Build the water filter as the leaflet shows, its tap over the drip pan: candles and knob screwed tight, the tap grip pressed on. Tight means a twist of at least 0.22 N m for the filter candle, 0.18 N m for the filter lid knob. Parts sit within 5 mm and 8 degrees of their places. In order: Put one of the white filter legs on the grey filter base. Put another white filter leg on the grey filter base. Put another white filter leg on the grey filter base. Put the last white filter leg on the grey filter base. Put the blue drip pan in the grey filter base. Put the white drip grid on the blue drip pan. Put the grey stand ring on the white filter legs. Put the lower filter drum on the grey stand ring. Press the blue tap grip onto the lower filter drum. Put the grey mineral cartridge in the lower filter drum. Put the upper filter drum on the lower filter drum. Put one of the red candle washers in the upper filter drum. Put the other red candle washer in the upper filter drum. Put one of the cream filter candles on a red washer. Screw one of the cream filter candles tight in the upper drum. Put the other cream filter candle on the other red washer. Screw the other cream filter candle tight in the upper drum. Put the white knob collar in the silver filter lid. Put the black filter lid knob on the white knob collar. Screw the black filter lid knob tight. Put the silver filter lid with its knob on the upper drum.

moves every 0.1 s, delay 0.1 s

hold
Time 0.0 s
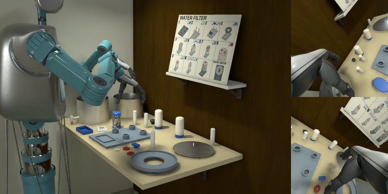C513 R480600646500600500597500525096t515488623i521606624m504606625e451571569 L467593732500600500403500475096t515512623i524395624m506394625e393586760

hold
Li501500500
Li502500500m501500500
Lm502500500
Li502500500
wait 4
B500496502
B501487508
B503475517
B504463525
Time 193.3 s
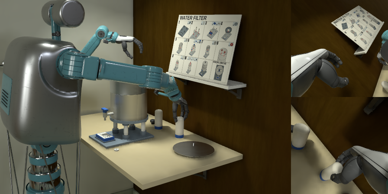C513 R543632679500600500571500570037t515519624i524570625m506572625e504563595 L484553733550587502413550496046t515484624i524423625m506422626e390576741

Rt501512498i499494499m500492498
hold
R500498499t501513498
R500487498
R499473494500499500500
R497465485500498500500t501516497i499493498m499491498
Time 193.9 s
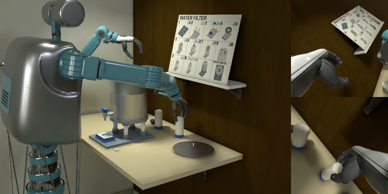C513 R543630679500600500571500570037t516519625i524570626m507571625e504562594 L484554733550587502413550496046t515484624i524423625m506422626e390576741

R496465473500497500500
R494470462500496500500t501517496m500491497
R492473456500496500500
R491470457500496501500
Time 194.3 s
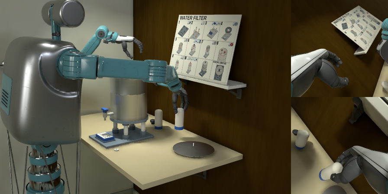C513 R541616668501600500568499573036t516519625i524570625m506571626e508554580 L484553733550587502413550496046t515484624i524423625m506422626e390576741

R490464462500495501500
R488456475499495501500e497477469
R488450487499496501500e497474482
R488447498499496501500
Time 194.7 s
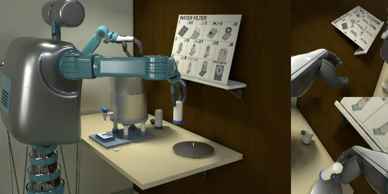C513 R537601653501600500563499577036t516519624i524570625m507571626e508546562 L484553733550587502413550496046t515484624i524423625m506422626e390576741

R489446504500496500500
R488446507500497500500
R489446507500497500500
R489446507500497501500
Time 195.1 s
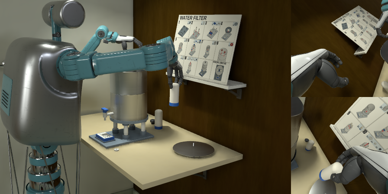C513 R532579653501600500559499581036t516519624i524570625m507571626e507537561 L484553733550587502413550496046t515484624i524423625m506422626e391576742

R489447507500497501500
R489447508500497500500
R488447508500497500500e493473514
R484448508499496500500t500516497
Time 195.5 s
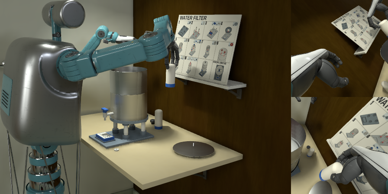C513 R528556656500600500556500583036t516519624i524570625m507571626e505527566 L484553733550587502413550496046t515484624i524423625m506422626e391576742

R479451509500496500500
R470460512500496500500
R462471515500495500500
R454486517500495500500
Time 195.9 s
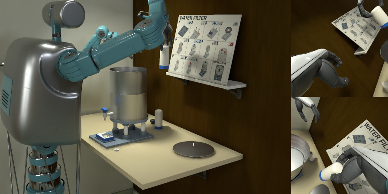C513 R518536660500600500551500586036t515519624i524570625m507571626e502517573 L484553733550587502413550496046t515484624i524423625m506422626e391576742

R450498517500496500500
R449506516500496500500
R451510515500496500500e494491512
R456518514500496500500
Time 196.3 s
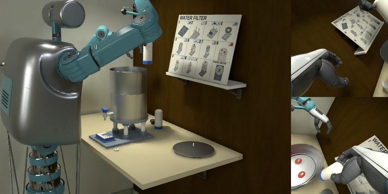C513 R498534667500600500545500589036t515519624i524570625m507571626e499512578 L484553733550587502413550496046t515484624i524423625m506422626e391576742

R465525511500497501500
R479531506500498501500
R492532502
R499526500
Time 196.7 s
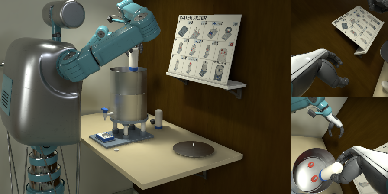C513 R483544672500600500541500591036t515519624i524570625m507571626e499512583 L484553733550587502413550496046t515484624i524423625m506422626e391576742

R500518500
R500509500
hold
hold
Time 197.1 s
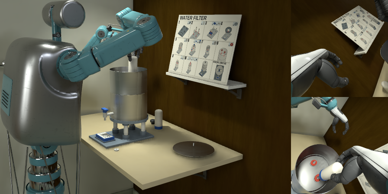C513 R482552672500600500541500591036t515519624i524570625m507571626e501516582 L484553733550587502413550496046t515484624i524423625m506422626e391576742

R500499500
hold
hold
R499509501500500499500
R499519502499500498500
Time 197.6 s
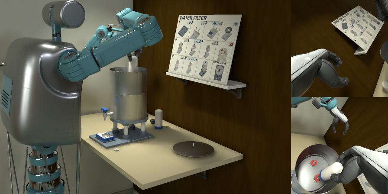C513 R482552672500600500541500591036t515519624i524570625m507571626e501516582 L484553733550587502413550496046t515484624i524423625m506422626e391576742

R499525501
R500524501e503507501
R500523500e503507500
R500521500
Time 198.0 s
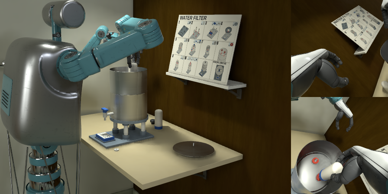C513 R482562672501600499541501591036t515519624i524570625m507571626e502519583 L484554733550587502413550496046t515484624i524423625m506422626e391576742

R499517500
R500513500
R500507499
hold
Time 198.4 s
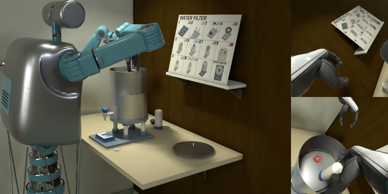C513 R482569672501600499541500591036t515519624i524570625m507571626e503522584 L484553733550587502413550496046t515484624i524423625m506422626e391576742

hold
hold
R500501500500508500500t500519496i500492498m499491497
R501501501500517500500m499490497
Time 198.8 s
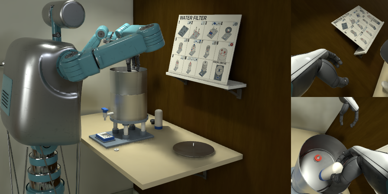C513 R482569672501600499542500591036t515519624i524570625m507571625e503522584 L484553733550587502413550496046t515484624i524423625m506422626e391576742

R501501501500527500500t501519496
R501501500500536500500t502519496
R501501500500541500500
R501501500499542500500e482484532
